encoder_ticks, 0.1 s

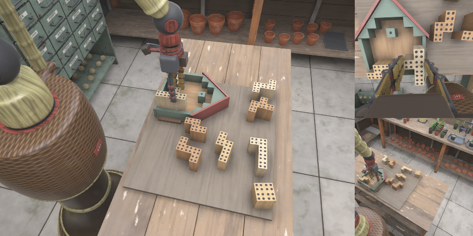R joints -24 9 33 108 0 29 28, 455 194 993, 1 1 -100, -8 -100 -1, 52. Torso joints 320. Base. Camera 605 -425 1646, -15 60 -78, 98 16 -6
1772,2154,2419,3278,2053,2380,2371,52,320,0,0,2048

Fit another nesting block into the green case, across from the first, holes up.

1772,2165,2427,3274,2053,2366,2371,43,320,0,0,2048
